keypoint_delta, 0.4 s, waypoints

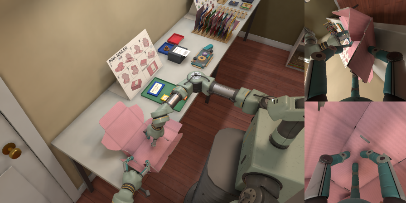R 0 1085 674, -15 99 8, 87 17 -47, 30, tips 0 -23 147, 20 11 147, -20 12 147. L -66 1006 487, 22 39 89, -10 92 -38, 70, tips 0 43 146, 37 -21 147, -37 -21 147. Base. Camera 1105, 0 75 66, 100 0 0

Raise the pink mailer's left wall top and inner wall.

R501518501490497507513502494t500500500i504514503m492501503 L486482568531526454559549468t500498500i500500500m500500500 B500500500
